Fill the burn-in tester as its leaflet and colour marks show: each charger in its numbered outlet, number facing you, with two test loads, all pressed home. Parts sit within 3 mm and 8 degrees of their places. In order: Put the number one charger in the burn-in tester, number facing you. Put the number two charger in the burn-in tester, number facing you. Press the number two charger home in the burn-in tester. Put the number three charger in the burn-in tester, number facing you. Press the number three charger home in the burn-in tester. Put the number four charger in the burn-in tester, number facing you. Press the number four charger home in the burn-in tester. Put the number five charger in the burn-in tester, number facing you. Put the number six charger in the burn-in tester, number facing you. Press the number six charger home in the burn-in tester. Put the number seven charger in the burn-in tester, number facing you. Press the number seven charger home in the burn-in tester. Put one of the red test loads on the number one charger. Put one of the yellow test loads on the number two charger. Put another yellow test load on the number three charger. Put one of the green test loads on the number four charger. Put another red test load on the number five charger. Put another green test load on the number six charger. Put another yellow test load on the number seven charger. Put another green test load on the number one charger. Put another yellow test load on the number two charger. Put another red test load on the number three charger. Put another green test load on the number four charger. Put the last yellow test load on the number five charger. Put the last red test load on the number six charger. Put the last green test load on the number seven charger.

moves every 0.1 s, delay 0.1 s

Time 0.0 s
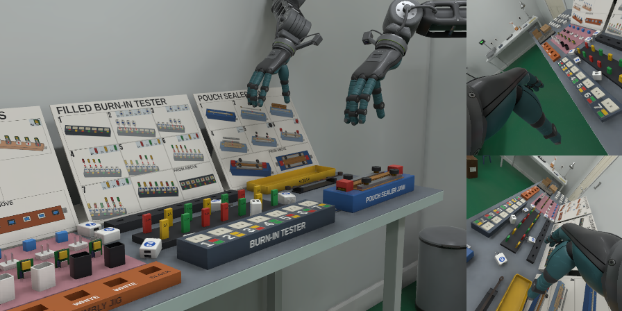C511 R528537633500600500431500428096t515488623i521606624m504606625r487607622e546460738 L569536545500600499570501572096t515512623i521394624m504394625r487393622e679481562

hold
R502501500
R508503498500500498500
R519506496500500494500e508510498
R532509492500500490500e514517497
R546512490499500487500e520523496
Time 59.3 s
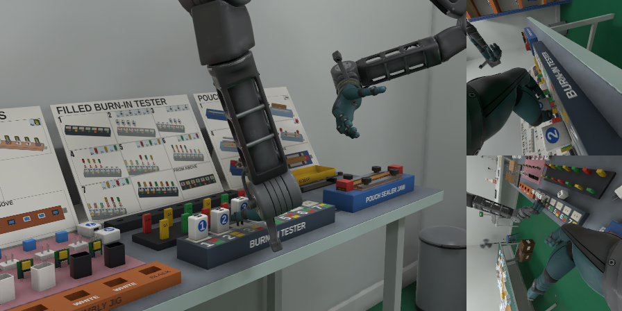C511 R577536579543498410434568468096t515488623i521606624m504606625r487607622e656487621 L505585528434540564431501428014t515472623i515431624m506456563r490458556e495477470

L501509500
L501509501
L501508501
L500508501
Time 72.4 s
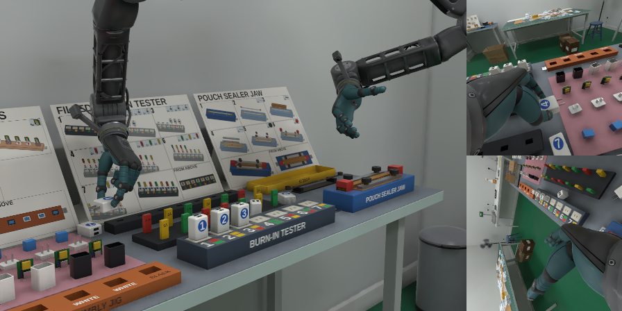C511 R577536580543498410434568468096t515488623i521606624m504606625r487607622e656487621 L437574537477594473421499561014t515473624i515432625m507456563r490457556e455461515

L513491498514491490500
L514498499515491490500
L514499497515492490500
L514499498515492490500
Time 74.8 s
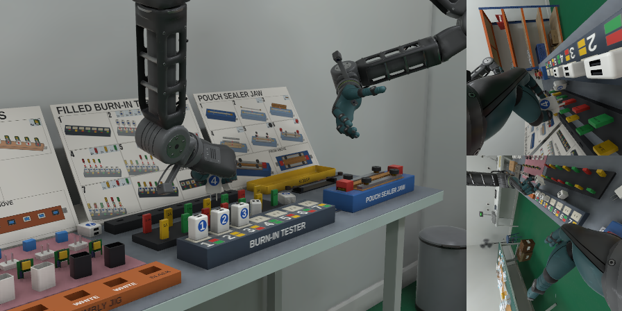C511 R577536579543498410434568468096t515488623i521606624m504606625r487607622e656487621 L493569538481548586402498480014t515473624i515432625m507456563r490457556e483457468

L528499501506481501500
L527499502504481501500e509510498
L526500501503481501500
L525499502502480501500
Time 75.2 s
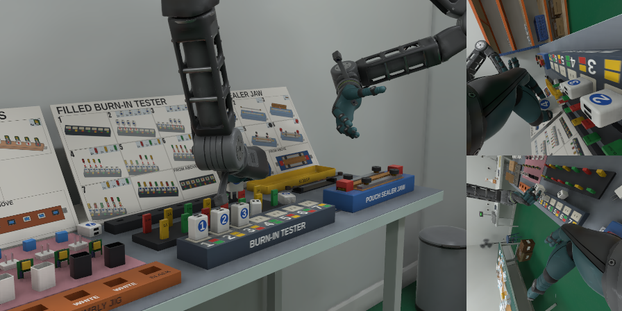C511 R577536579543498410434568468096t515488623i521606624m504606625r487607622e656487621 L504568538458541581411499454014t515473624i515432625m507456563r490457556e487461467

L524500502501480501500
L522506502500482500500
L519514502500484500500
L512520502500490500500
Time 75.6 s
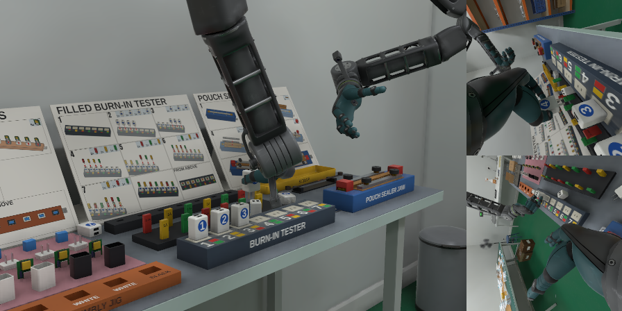C511 R577536579543498410434568468096t515488623i521606624m504606625r487607622e656487621 L514571539436540566428500430014t515473624i515432625m507456563r490457556e493469467

L505520501
L499513500
hold
hold
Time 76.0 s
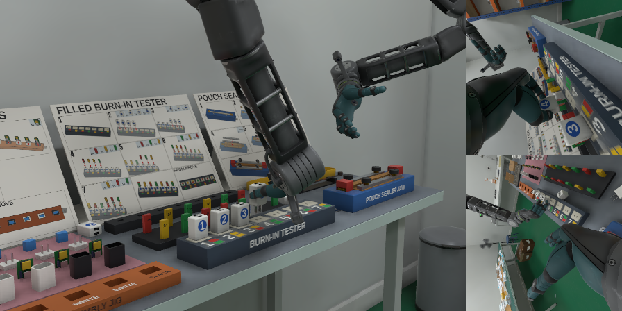C511 R577536579543498410434568468096t515488623i521606624m504606625r487607622e656487621 L515576539434539564431500428014t515473624i515432625m507456563r490457556e496474468

hold
L500503499
L501505498499501499500
L501506498
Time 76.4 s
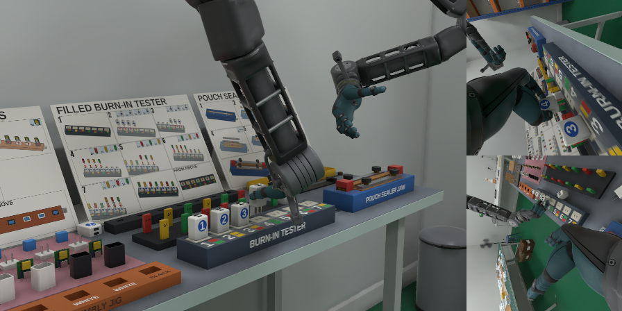C511 R577536579543498410434568468096t515488623i521606624m504606625r487607622e656487621 L515577539434540564430500428014t515473624i515432625m507456563r490457556e496475469

L501505497499501500500
L501505498
L501504499
L500503500
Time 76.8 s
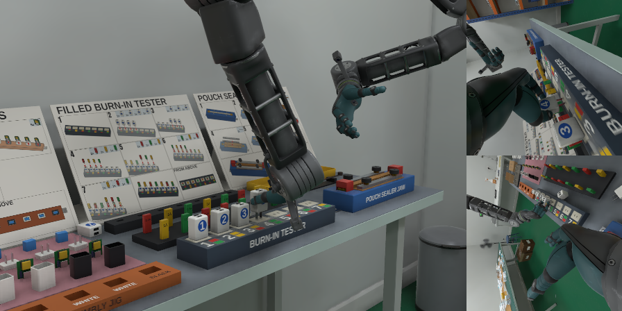C511 R577536579543498410434568468096t515488623i521606624m504606625r487607622e656487621 L515579538435541564430499429014t515473624i515432625m507456563r490457556e497476469

L499503500
L500502500
hold
hold
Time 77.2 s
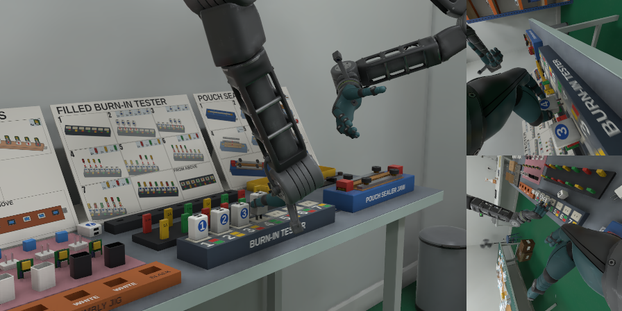C511 R577536579543498410434568468096t515488623i521606624m504606625r487607622e656487621 L515580538435541564430499429014t515473624i515432625m507456563r490457556e497477469

hold
L500503500
L500506500
L501508500
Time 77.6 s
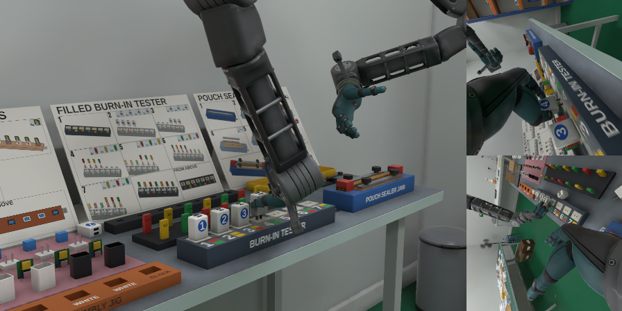C511 R577536579543498410434568468096t515488623i521606624m504606625r487607622e656487621 L515581538435541564430499429014t514472623i515432625m507456563r490457556e497477470

L501509499
L501508500
L501508500499500500500
L499509501
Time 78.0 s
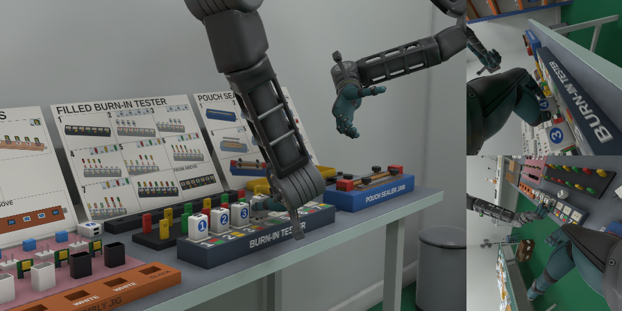C511 R577536579543498410434568468096t515488623i521606624m504606625r487607622e656487621 L516583538435540564430500429013t511472623i515431625m507456563r490457556e498479471

L498509500
L497508499
L498508498e497504503
L499507498
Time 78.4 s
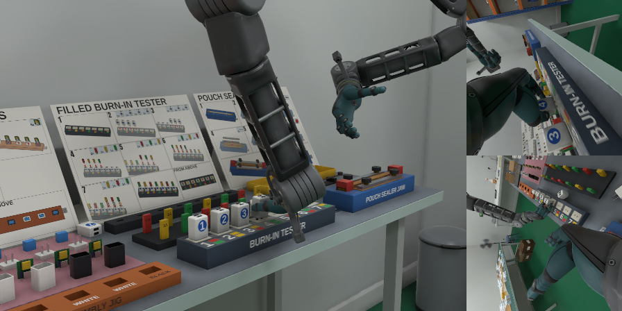C511 R577536579543498410434568468096t515488623i521606624m504606625r487607622e656487621 L516584537435540564430500429013t508471622i514430625m507456563r490457556e498480471

L500506499
L500506500
L499505501
L498501502
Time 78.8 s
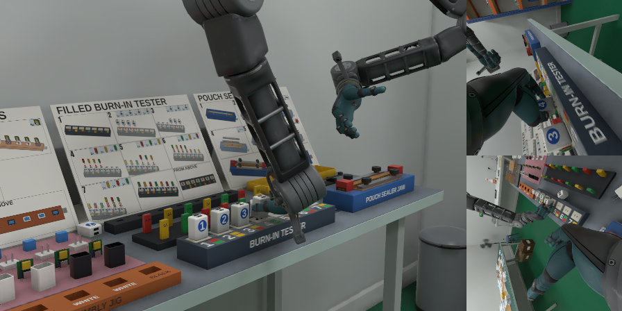C511 R577536579543498410434568468096t515488623i521606624m504606625r487607622e656487621 L516584537435540564430500428013t508471622i514430625m507456563r490457556e498480471

L497498503
L497498503
hold
Lt508460480m500499500
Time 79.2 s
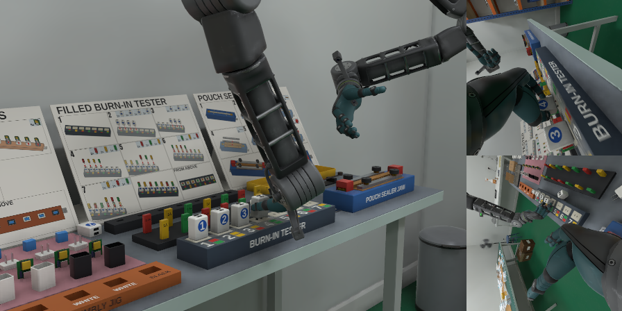C511 R577536579543498410434568468096t515488623i521606624m504606625r487607622e656487621 L515583538435541564430499429013t511471623i515430625m507456563r490457556e497479471

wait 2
L499500501
L499500500t506469487i506535486
Lt502489497i502513497
Lt500501500i500499500
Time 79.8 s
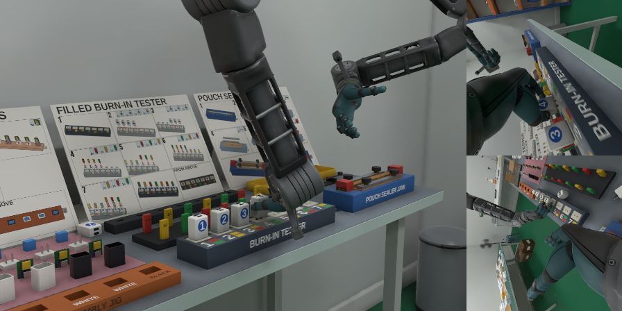C511 R577536579543498410434568468096t515488623i521606624m504606625r487607622e656487621 L515583538435541564430499429014t510471623i515430625m507455563r490457556e497479471

Lt500503500i500497500
Lt500503500i500496500
hold
L500499501
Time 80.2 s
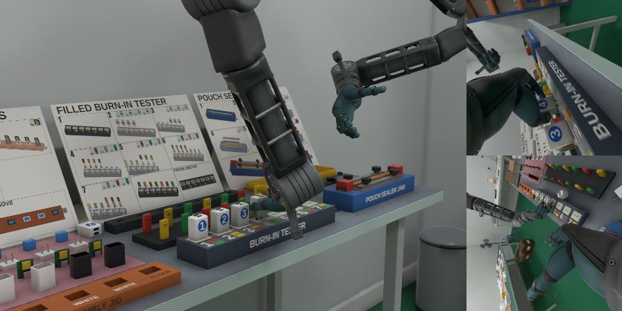C511 R577536579543498410434568468096t515488623i521606624m504606625r487607622e656487621 L515583538435541564430499429019t510475623i515426625m507455563r490457556e497479471

L501491501t502504500i500501500m500501504r500501504
L500483501t503504501i500502500m500502507r500502506
L500479500t503503501m500502507r500503507
L499481501t503502501m500500506r500501505
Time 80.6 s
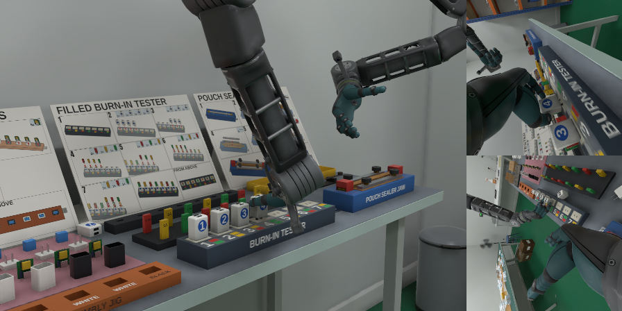C511 R577536579543498410434568468096t515488623i521606624m504606625r487607622e656487621 L515577538435541564430499429022t513479624i515427625m507457569r490459561e495474468

L500488501m500500504r500500504
Lm500500503
Lr500500502
Lt500495500i500505500m500500502
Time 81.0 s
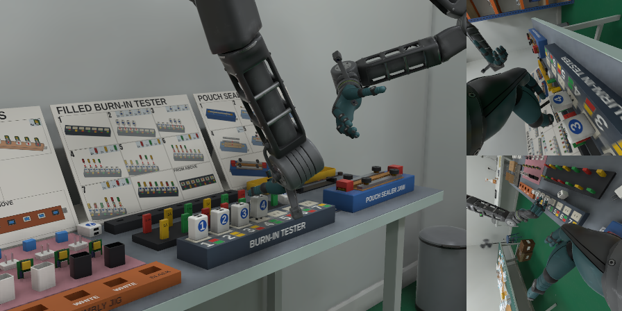C511 R577536579543498410434568468096t515488623i521606624m504606625r487607622e656487621 L515574538435541564430499429022t515480624i515427625m507457573r490459565e495472467

L500500500t500489500i500511500
Lt500489500
Lt500489500i501511500
Lt501498499i501504499
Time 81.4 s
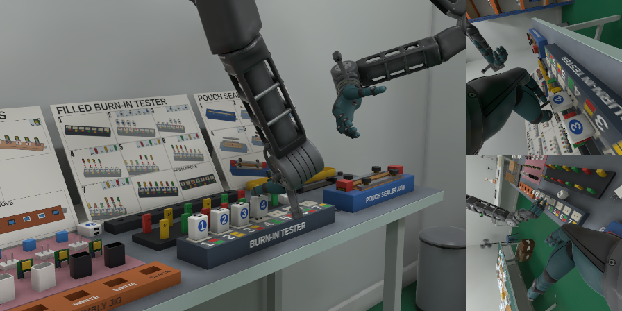C511 R577536579543498410434568468096t515488623i521606624m504606625r487607622e656487621 L515574538435541564430499429006t515469624i515438625m507457575r490460566e495472467

Lt502484495i503517494m500500497r500500498
Lt500498500i500503500m499500500r500500501
Lt499500501i499499502r500500501
Lt499503502i499495503m500500501r500500501
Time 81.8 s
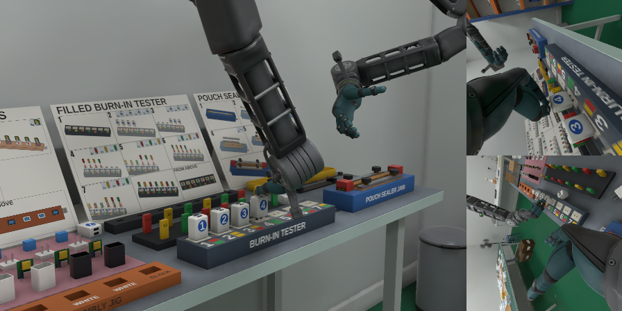C511 R577536579543498410434568468096t515488623i521606624m504606625r487607622e656487621 L515574538435541564430499429000t515463623i516445625m506457574r490460566e495472467

Lt501492498i502508497m500500499r500500499
L500501500t503475490i505525488m500500497r500500497
L500505499t501495498i501506498m500499500r500500499
L500509499t500495499i500505499m500500497r500500497
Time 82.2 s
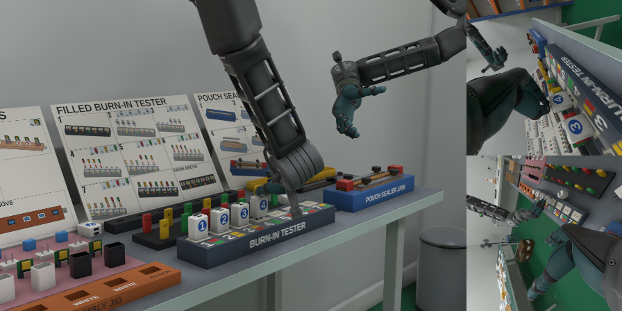C511 R577536579543498410434568468096t515488623i521606624m504606625r487607622e656487621 L515575538435541564430499429000t515459623i517449623m506457572r490460564e495473467

L500510499t500503500i499498501m500500497r500500497
L500511498t500499500i500501500
L501511497t501493498i501505498m500500497r500500497
L502509498t501493498i501504498m500500497r500500497
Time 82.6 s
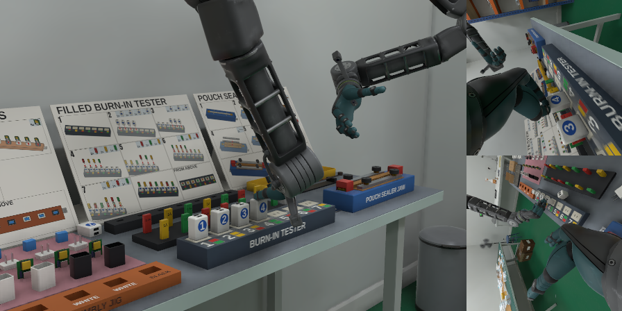C511 R577536579543498410434568468096t515488623i521606624m504606625r487607622e656487621 L515577538434539564430500429000t515460623i517449624m506456569r490460561e496475468

Lt500503501i499494502m500500502r500500505
L501508499i499492502
L500505500
L500502502i499492503m500500502
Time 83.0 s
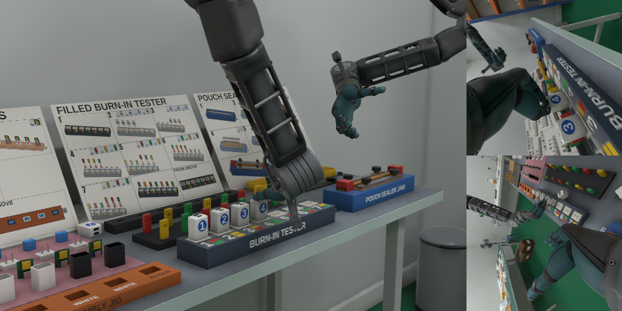C511 R577536579543498410434568468096t515488623i521606624m504606625r487607622e656487621 L515577537434540564430499429000t514463624i517447624m506456571r490460566e496475468

L500499503i499492503m500500502
L500496504i499491503m500500502
Li499493501m500500502
Li500500499
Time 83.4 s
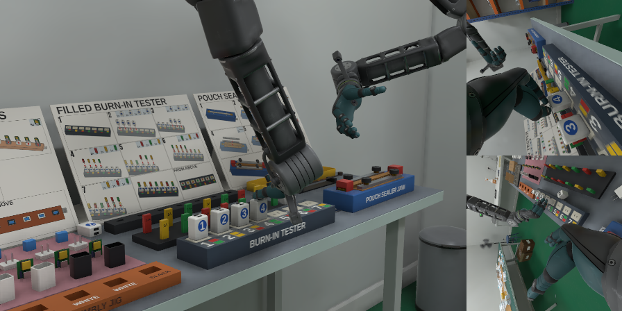C511 R577536579543498410434568468096t515488623i521606624m504606625r487607622e656488621 L515576538435541564430499429001t515463624i516439627m506456573r490460566e495473468

Li500504499m500500501
hold
L500499500499500499500t500507500i499496499
L499497503494503497500t500514500i499487499
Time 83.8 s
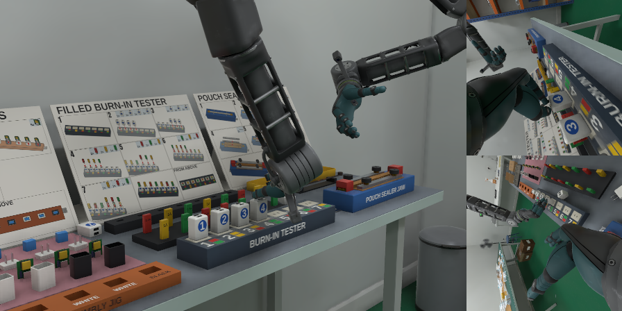C511 R577536579543498410434568468096t515488623i521606624m504606625r487607622e656487621 L515576538435543563430499429003t515466624i516440625m506456574r490460566e495473468

L498495507489506495500
L497493509486508494500
L497493510486509493500
L498494510485510493500
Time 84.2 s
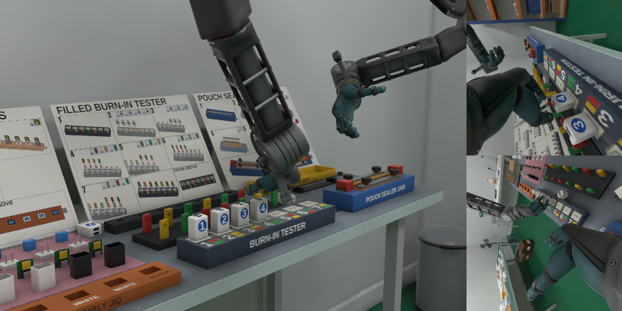C511 R577536579543498410434568468096t515488623i521606624m504606625r487607622e656487621 L514574541445558561423493437019t515477624i515429625m506456574r490460566e490464466

L497494510485509493500
L497494510485509492500
L498494510485509492500
L498494511485509493500
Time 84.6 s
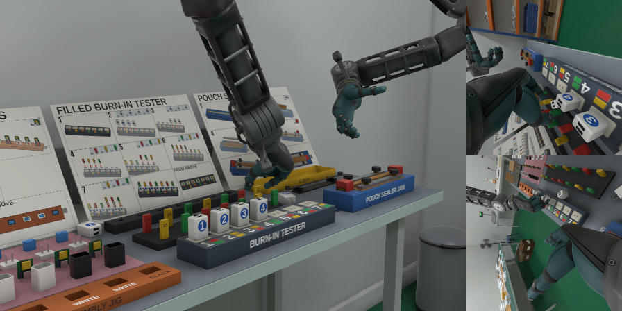C511 R577536579543498410434568468096t515488623i521606624m504606625r487607622e656487621 L514572545460575553414489450020t515477624i515429625m506456574r490460566e486458465

L498494511485509493500
L497495511485509493500
L497495511485509493500e482501515
L499495511485509492500
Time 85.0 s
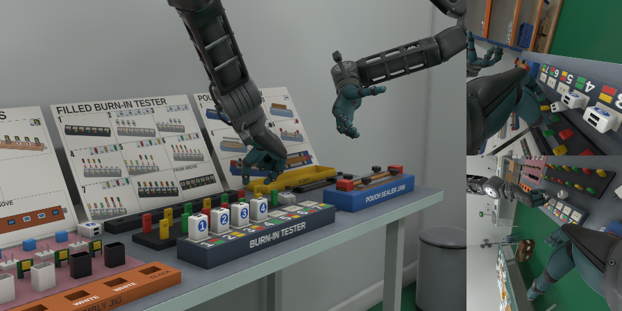C511 R577536579543498410434568468096t515488623i521606624m504606625r487607622e656487621 L513570549474588539408489464020t515478624i515429625m506456574r490460566e481457469

L498495511484509493500
L498495511484509493500
L498495512485509493500
L498495512485509492500
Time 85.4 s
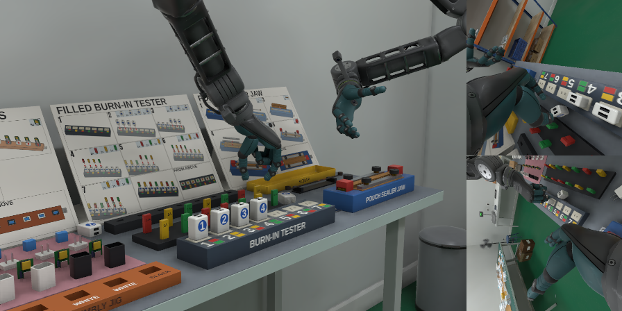C511 R577536579543498410434568468096t515488623i521606624m504606625r487607622e656487621 L513568553489598519402493480020t515478624i515429625m506456574r490460566e475461476

L498497511485509493500
L498504510486508494500
L498513509488507495500
L499518506492504496500
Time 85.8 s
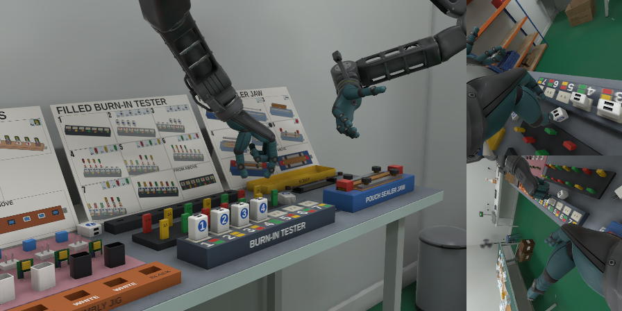C511 R577536579543498410434568468096t515488623i521606624m504606625r487607622e656487621 L512571557499600501400499491020t515478624i515429625m506456574r490460566e470469488

L500519502
L501513499
hold
hold
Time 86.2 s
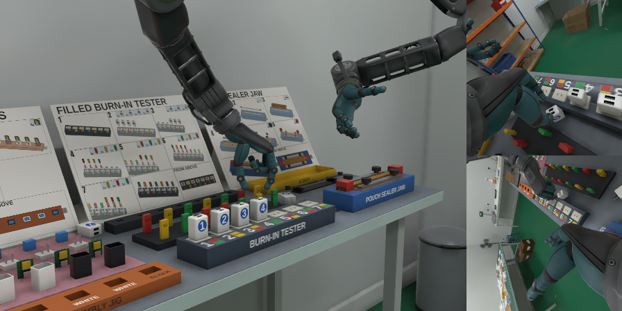C511 R577536579543498410434568468096t515488623i521606624m504606625r487607622e656487621 L513575557500600500400500492020t515478624i515429625m506456574r490460566e470473491

hold
L499507500
L498514501500501500500
L499518501
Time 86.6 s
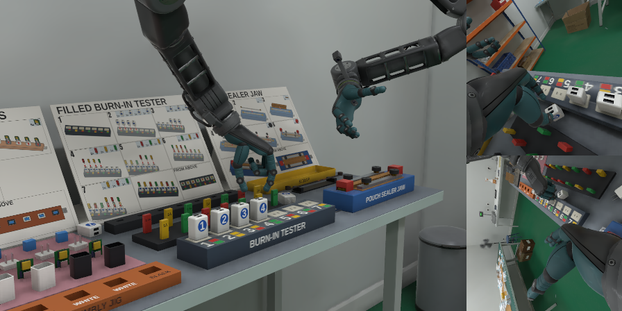C511 R577536579543498410434568468096t515488623i521606624m504606625r487607622e656487621 L512578557500600500400500492020t515478624i515429625m506456574r490460566e470474492

L500517501t500496500i500504500
L501517500t501489498i501510498m500500499r500500499
L500516500t500497500i500503500m500501500r500501500
L500510500t501486497i502513497m500500499r500500499
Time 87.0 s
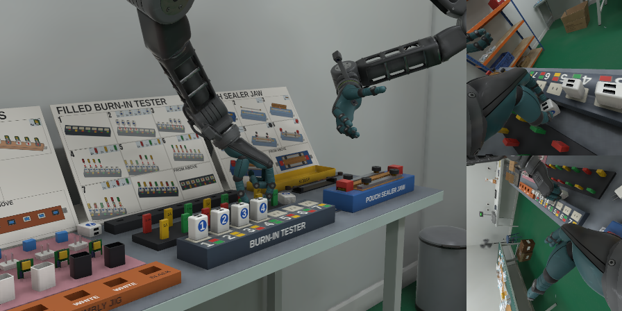C511 R577536579543498410434568468096t515488623i521606624m504606625r487607622e656487621 L512585557500600500400500493010t515471623i515435624m506457574r490460566e471478495

Lt502477492i503522492m500500497r500500497
Li503521492m500500497
Lt503476491i504524491m500500497r500500497
Lt505464482i507536481m500500497r500500497
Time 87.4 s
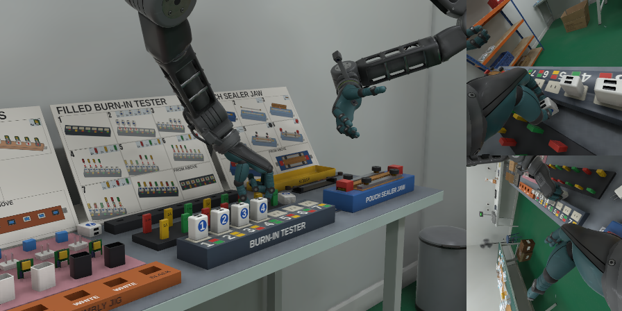C511 R577536579543498410434568468096t515488623i521606624m504606625r487607622e656487621 L512586557500600500400500493006t515468623i515436624m506457571r490460563e471478496

Lt505462480i508538479m500500497
Lt506459479i508540478m500500497r500500497
Lm500500497r500499497
Li508540477m500500497
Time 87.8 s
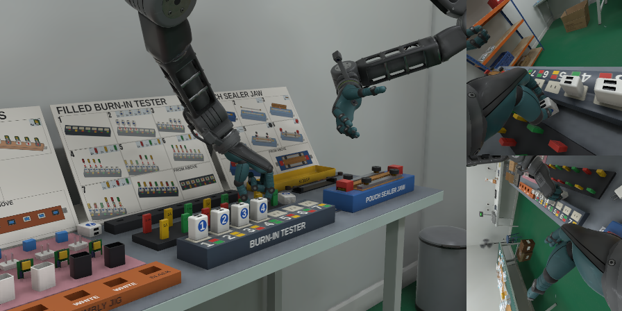C511 R577536579543498410434568468096t515488623i521606624m504606625r487607622e656487621 L512586557500600500400500493005t515466623i515436625m506457567r490459559e471478496

hold
L500499500t505462479m500499497r500499498
L500489500
L500479500500499500500e495487492
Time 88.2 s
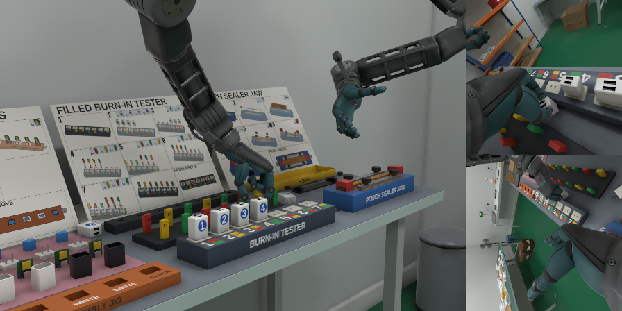C511 R577536579543498410434568468096t515488623i521606624m504606625r487607622e656487621 L512585557500600500400500493005t515466623i515436625m506456564r490458557e471477495

L501473500501494500500m500499499r500499499e496482486
L502474499500488500500
L503483498500483500500
L503493498500481500500
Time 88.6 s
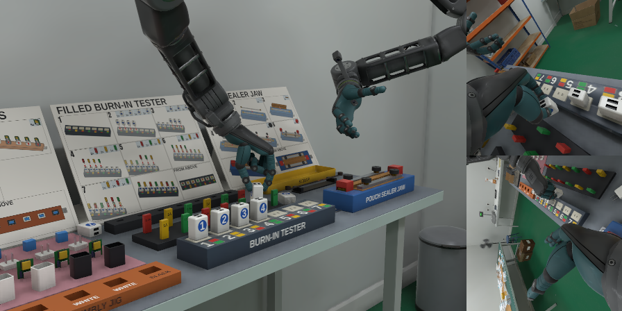C511 R577536579543498410434568468096t515488623i521606624m504606625r487607622e656487621 L513575557499600500403499474006t515466623i515436625m506455563r490457556e471471488

L503498498500480500500
L503499498500480500500
L503499498501481500500
L504499497501481500500
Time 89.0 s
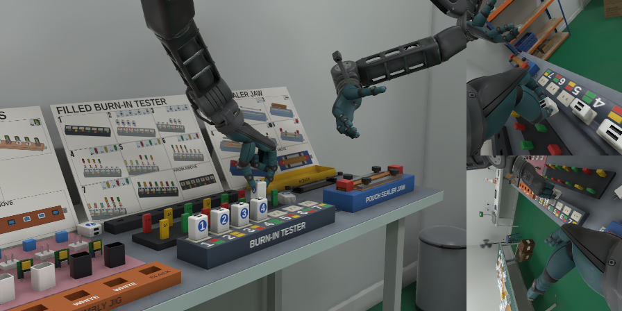C511 R577536579543498410434568468096t515488623i521606624m504606625r487607622e656487621 L514574556499600500413500451006t515466623i515436625m506455563r490457556e474468482

L504499497500480500500
L503498498500480500500
L503499498500481500500
L503499498500481500500
